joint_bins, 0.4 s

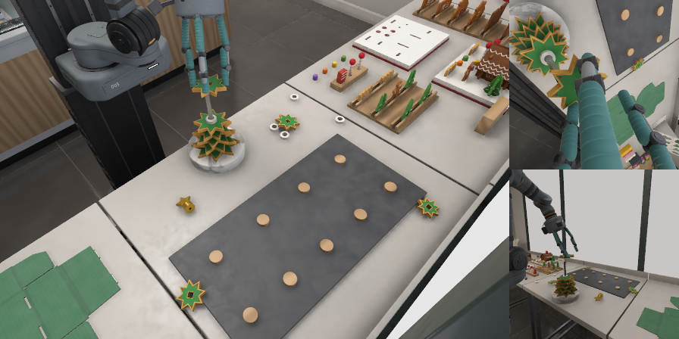R joints -23 1 -9 115 -46 76 -97, 503 65 258, 31 -27 -91, 92 32 22, 69. Torso joints 711. Base. Camera 1048 -295 725, -48 42 -77, 69 72 -3

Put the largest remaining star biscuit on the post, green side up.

125 127 120 142 129 124 135 130 128 128 128 128
